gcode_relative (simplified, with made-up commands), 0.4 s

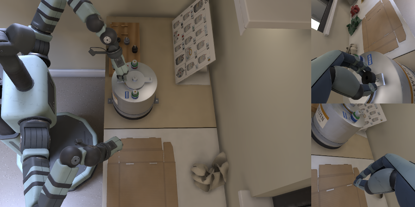R 360 -264 1048, 0 0 -100, 83 56 0, 0, tips 13 37 104, 14 46 105, 5 37 57, -8 35 50. L 421 61 1037, 5 4 -100, -38 92 1, 20, tips 12 -21 104, 20 -53 106, 5 -54 105, -8 -36 46. Base. Camera 372 -599 2264, 14 38 -91, 99 -14 9

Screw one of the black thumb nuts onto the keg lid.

T1 G91 G1 X0.0 Y0.0 Z0.0 A0.0 B0.0 C0.0 S0.4
T2 G91 G1 X0.1 Y-0.6 Z-4.8 A-2.4 B1.5 C-0.1 S5.3
